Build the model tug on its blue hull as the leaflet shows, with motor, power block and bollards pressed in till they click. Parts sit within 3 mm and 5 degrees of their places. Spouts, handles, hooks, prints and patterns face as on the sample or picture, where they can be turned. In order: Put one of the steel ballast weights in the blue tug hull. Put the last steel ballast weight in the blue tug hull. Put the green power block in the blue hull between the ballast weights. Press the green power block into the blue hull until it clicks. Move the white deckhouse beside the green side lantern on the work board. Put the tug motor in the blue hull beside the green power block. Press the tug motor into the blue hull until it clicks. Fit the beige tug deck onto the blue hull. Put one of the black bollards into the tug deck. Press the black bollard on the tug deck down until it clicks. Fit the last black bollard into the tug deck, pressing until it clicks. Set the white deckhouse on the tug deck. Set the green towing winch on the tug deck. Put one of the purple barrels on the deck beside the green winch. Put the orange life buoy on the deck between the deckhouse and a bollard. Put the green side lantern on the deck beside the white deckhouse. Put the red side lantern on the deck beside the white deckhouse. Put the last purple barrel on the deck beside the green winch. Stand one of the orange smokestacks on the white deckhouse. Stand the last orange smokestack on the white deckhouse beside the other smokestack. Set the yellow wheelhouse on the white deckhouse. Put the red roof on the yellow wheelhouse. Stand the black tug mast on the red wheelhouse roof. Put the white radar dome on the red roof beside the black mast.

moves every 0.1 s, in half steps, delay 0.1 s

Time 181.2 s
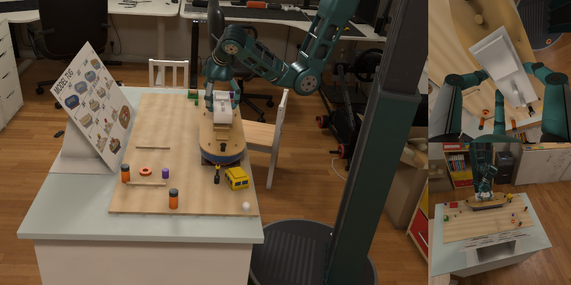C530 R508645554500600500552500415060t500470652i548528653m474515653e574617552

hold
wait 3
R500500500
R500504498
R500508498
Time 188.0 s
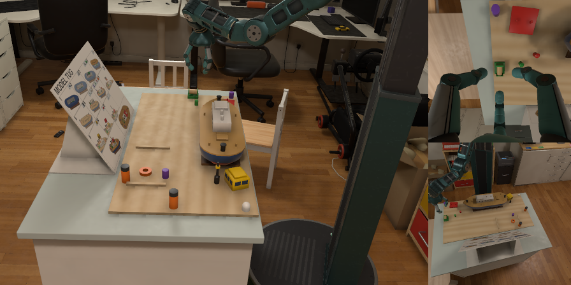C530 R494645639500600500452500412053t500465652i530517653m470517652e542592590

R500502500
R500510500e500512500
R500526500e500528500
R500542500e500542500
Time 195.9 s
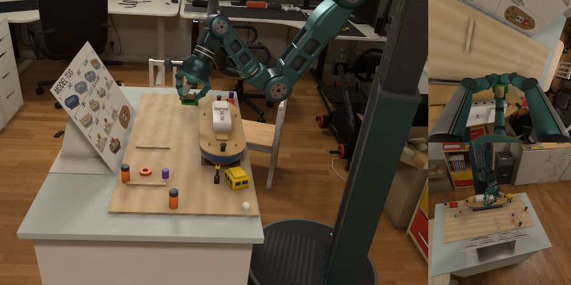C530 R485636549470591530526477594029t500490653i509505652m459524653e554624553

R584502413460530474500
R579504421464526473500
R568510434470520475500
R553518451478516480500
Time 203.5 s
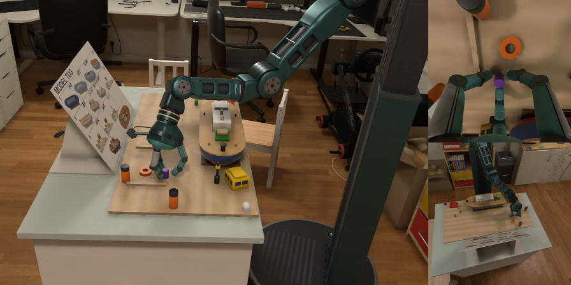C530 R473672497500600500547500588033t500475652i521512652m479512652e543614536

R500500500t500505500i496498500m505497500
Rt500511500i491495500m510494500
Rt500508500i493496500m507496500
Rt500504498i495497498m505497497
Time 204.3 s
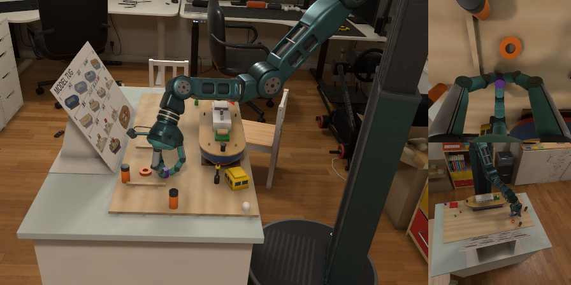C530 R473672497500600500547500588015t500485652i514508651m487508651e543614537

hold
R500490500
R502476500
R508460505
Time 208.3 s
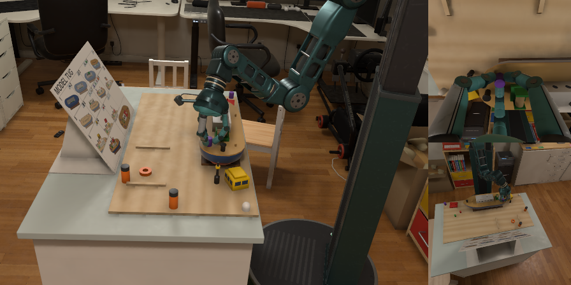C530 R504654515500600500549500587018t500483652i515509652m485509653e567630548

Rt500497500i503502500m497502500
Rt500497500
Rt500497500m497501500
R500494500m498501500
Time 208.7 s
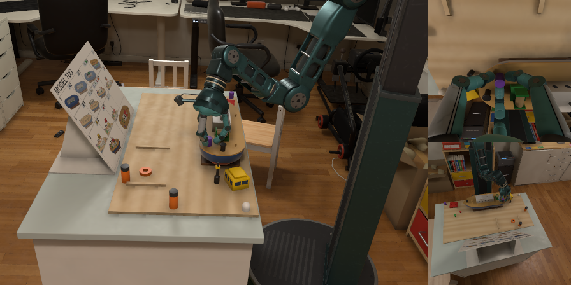C530 R504654515500600500549500587024t500480652i518510652m482510652e567630548

R500484500t500498500i501501500
R496470500
R488458497
R470464493
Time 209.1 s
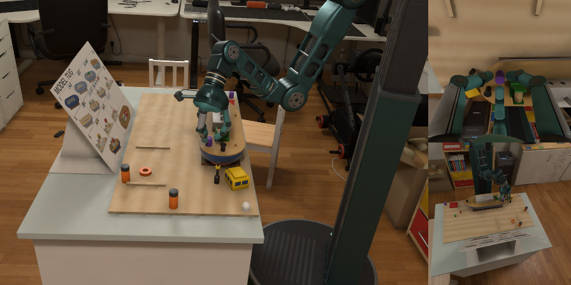C530 R503650515500600499549501587028t500478652i519511652m481511652e565629547

R451480490500496500500
R427502485500494500500
R409518480500492500500
R400530477500492500500
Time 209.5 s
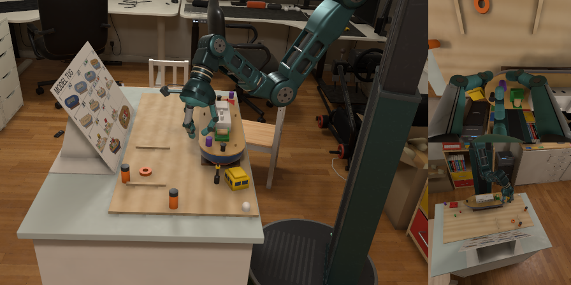C530 R492647512500600500547500588028t500478652i519511652m481511652e556624545

R398536477500492502500
R401538479500492502500
R407540482500492502500
R421542483500494502500
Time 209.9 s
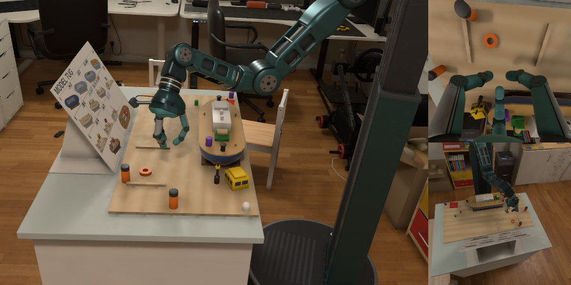C530 R471654507501600500541500591028t500478652i519511652m481511652e542614541

R441542487500496502500
R465536493498496502500
R482528496
R494518499
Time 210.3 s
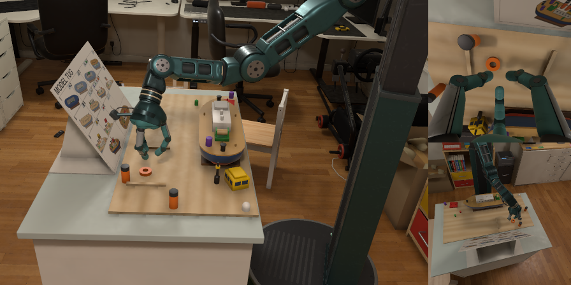C530 R461662505501600500538500592028t500478652i519511652m481511652e531603539

hold
hold
Rt500497500i498499500m502499500
Rt500476501i493496501m507496501
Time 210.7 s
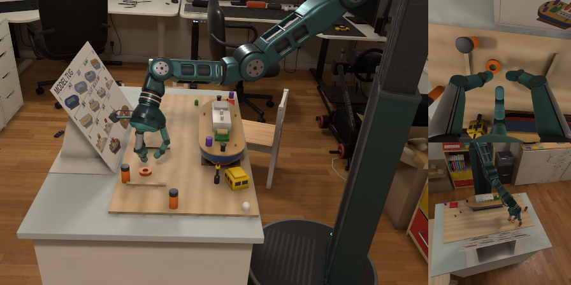C530 R460663505500600499538500592028t500477652i519511652m481511652e531602539

Rt500476501
Rt500479500i495497500m505497500
hold
hold
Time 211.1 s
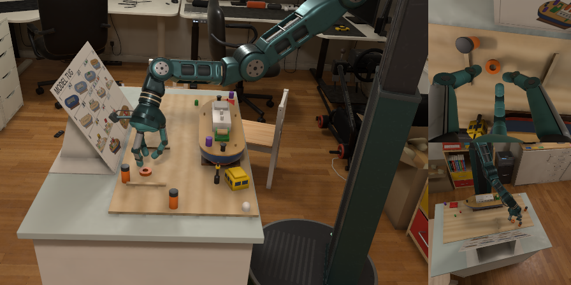C530 R460663505500600499538501592035t500452653i513507653m487507653e531603539

hold
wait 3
R500506500
R500512500
R500524500
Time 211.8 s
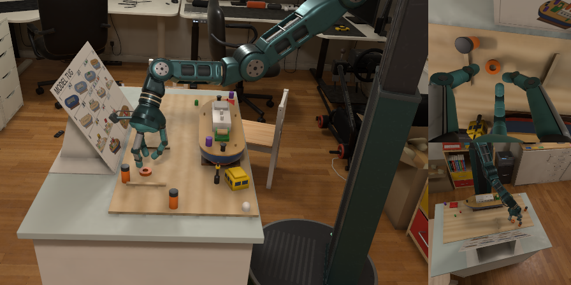C530 R460664505500600499538500592036t500450653i513507653m487507653e531603539

R500532500
R500536500
R500532500
R500524500
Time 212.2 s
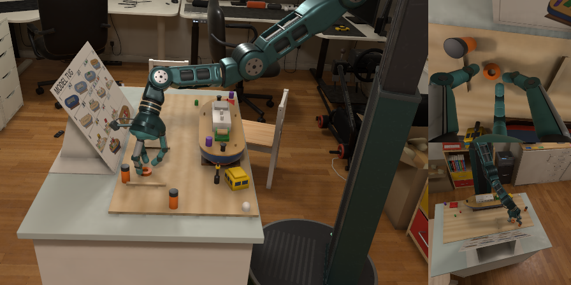C530 R460670505500600500538500592036t500450653i513507653m487507653e530601539

R500516500502502502500
hold
R502502500500500500500
hold
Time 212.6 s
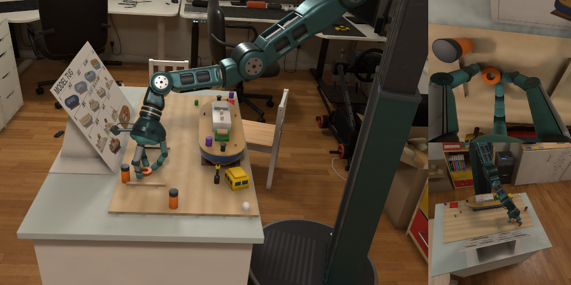C530 R460673505499600500539500592036t500450653i513507653m487507653e530601539

hold
Rt500508500
Rt500507500
Rt500507500
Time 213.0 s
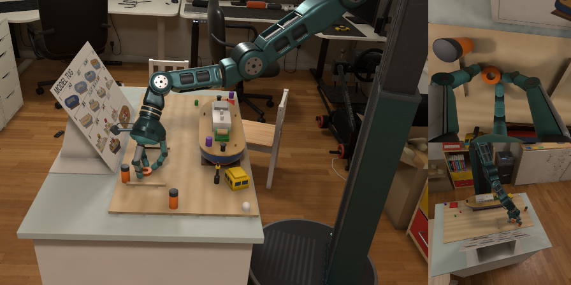C530 R460673505500600500539500592034t500454653i513507653m487507653e529601539

Rt500506500
Rt500506500
Rt500506500
Rt500506500
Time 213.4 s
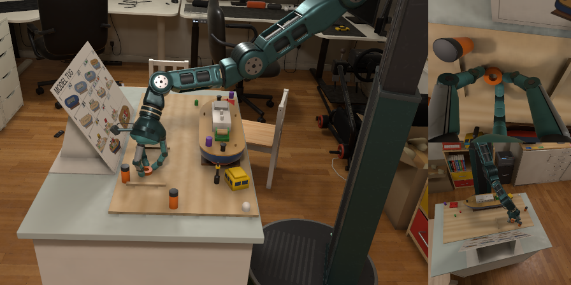C530 R460673505500600500539500592029t500461653i513507653m487507653e529601539

Rt500506500
Ri498499500
Ri497498499
Ri495497498m501499499
hold
Rm502499499
R500492500
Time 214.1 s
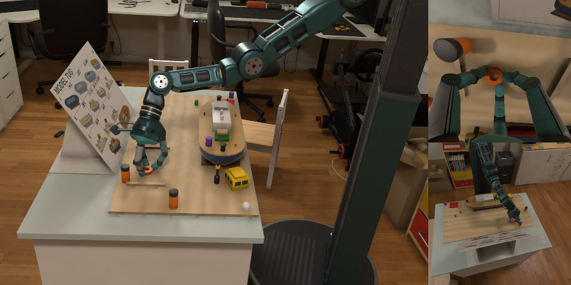C530 R460673505500600500539500592027t500463654i513507653m488507652e529601539

R500478500
R500452500500502500500
R500430500500504500500
R500408500500510500500
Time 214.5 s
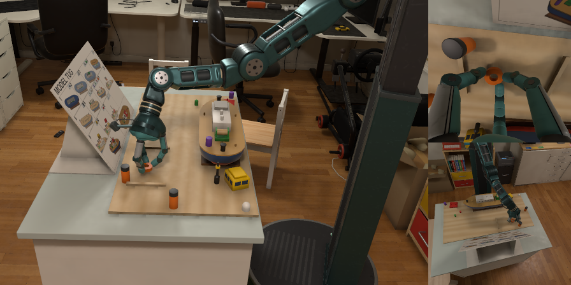C530 R460669505500600500539500592027t500463654i513507653m488507652e531602539

R504396502500516500500
R511396513500520500500
R522404528500522500500
R536426551500524498500
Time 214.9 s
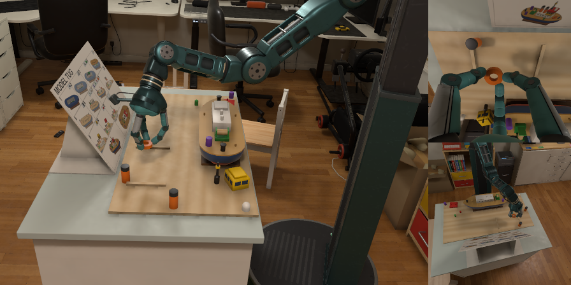C530 R461649506499600500548501588027t500463654i513507653m488507652e533605539

R550448571502524498500
R559474584502524498500
R562492588500524500500
R564502592500526500500
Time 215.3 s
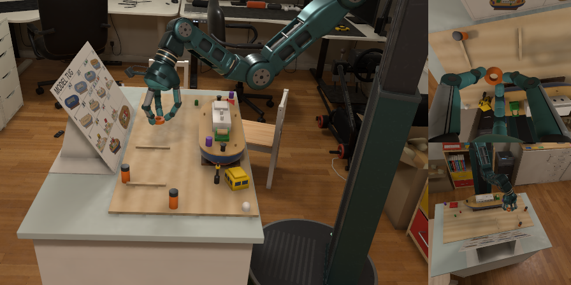C530 R470637519499600500562501578027t500463654i513507653m488507652e538612545

R566504592502526498500
R566504592502524498500
R564504592500524498500
R564504592500524498500
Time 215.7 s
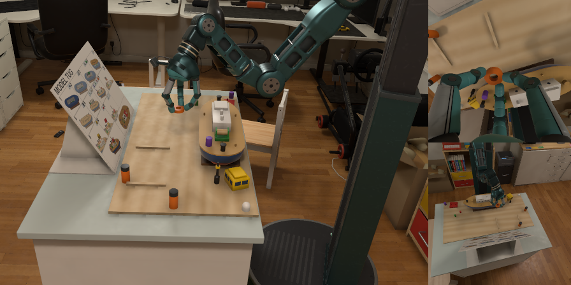C530 R484637537499600500575501566027t500463654i513507653m488507652e549621553

R564504592502524498500
R566502592502524500500
R566502592502526500500
R564504590500526498500
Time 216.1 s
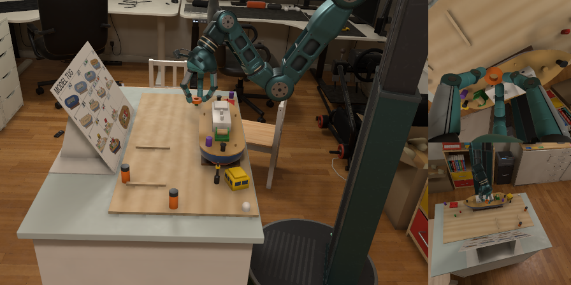C530 R497637556498600500585501552027t500463654i513507653m488507652e559627561

R564506590500524498500
R559516586502520498500
R553528575502516498500
R537540554502512498500
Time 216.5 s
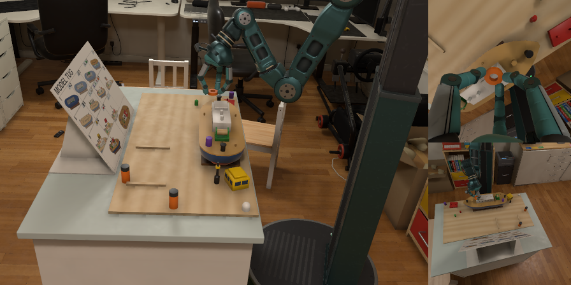C530 R510639574499600500593501537027t500463654i513507653m488507652e569630566

R523546530
R511540513502502500500
R504528504
R500514502
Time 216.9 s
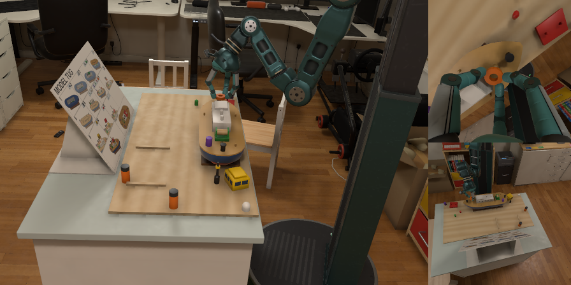C530 R516647582499600501595501531027t500463654i513507653m488507652e578633565

hold
hold
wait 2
R498502500
R498506500502500500500
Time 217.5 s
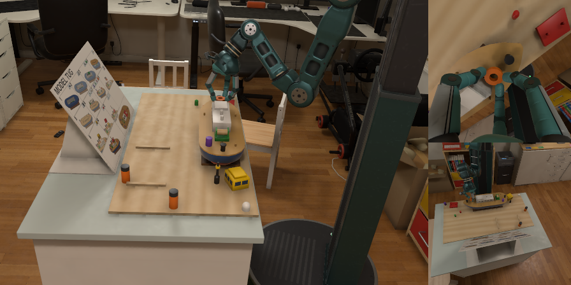C530 R516649582499600501595501531027t500463654i513507653m488507652e580633565

R500510502
R500512500502500500500
R500512500
R500512500
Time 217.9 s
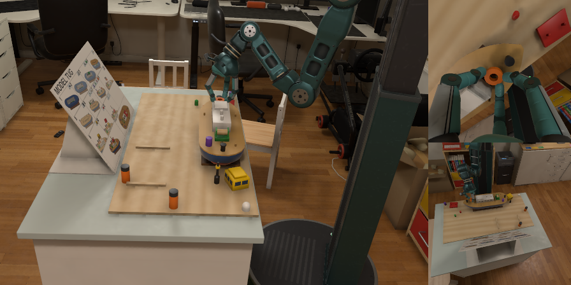C530 R516651583499600503595500531027t500463654i513507653m488507652e580633564

R500512500
R500512500
R500512500
R500512500
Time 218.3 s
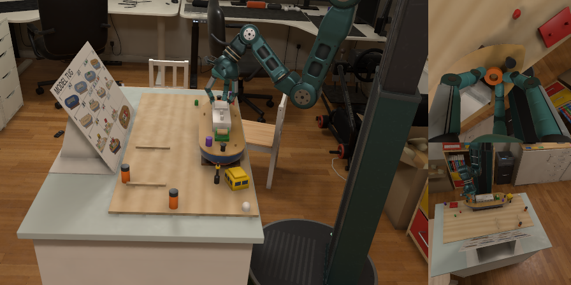C530 R516653583499600503595500531027t500463654i513507653m488507652e582634563

R500508500
R500504500
hold
hold
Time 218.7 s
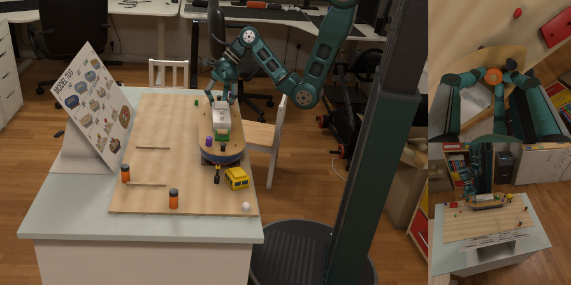C530 R516655583499600503595500531027t500463654i513507653m488507652e583634563

Rt500494500i502501500m497501500
hold
Rt500493500i503501500
Rt500494500m498501500
Rt500497499
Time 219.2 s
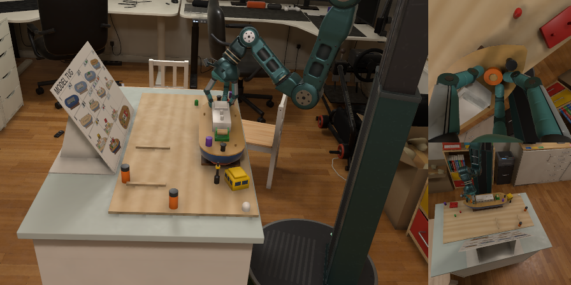C530 R516655583499600503595500531034t500457654i514508653m486508652e583634563

Rt500499499
Rt500501499
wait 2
R500492500t500501500
R500484500
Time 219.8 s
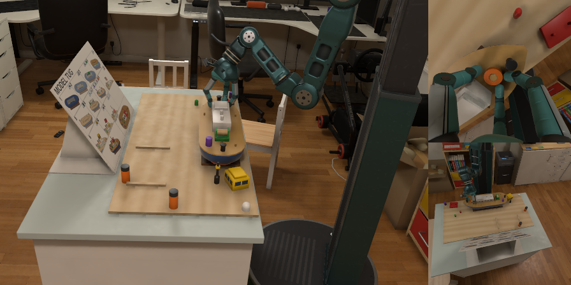C530 R516655583499600503595500531037t500455653i515509653m485509652e583634563

R500478500
R500482500
R500488500
R500496500
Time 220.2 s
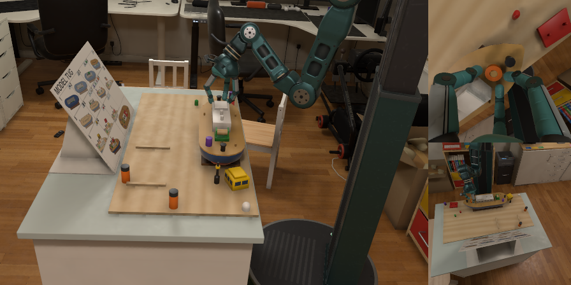C530 R516651583499600503595500531037t500456653i515509653m485509652e581634564

hold
hold
R500490502t500506500i504502499m496502500
R498478504t500511500
R491466515500496500500t500512500
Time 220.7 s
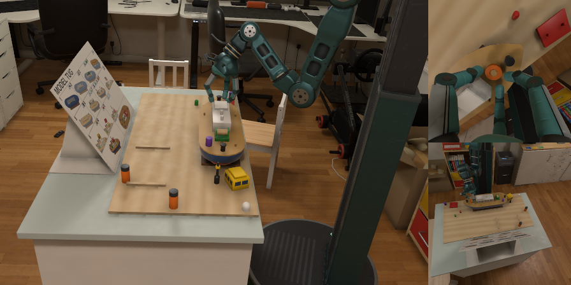C530 R516650583499600503595500531037t500459653i517510652m483510652e580633564

R481462528500494500500t500513499
R470474547498490498500t500513499
R460490561498488498500t500508497i489494495m511493495
R453508574498486498500t500500501i500500501m500500501
